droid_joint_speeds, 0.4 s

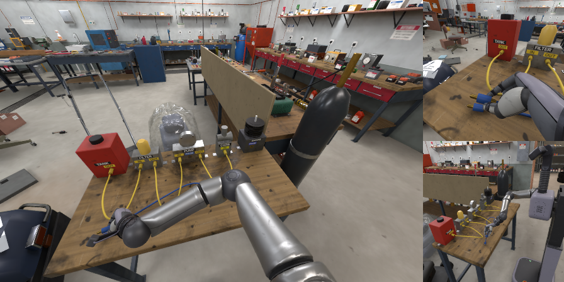R joints 81 2 75 102 22 54 -40, 395 286 70, -7 71 -70, 100 8 -1, 3, tips 9 27 104, 13 49 106, 5 37 54, -8 35 48. Torso joints 772. Base. Camera 134 -19 615, 75 -17 -64, -22 -98 0

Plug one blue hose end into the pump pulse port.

[0.07, 0.51, 0.03, 0.56, 0.02, 0.64, 0.27, 1.00, 0.000, 0.000, 0.000, 0.000, 0.000, 0.000, 0.000, 0.001, -0.002, 0.000, 0.002, -0.002, -0.001, 0.000, 0.000, 0.000]
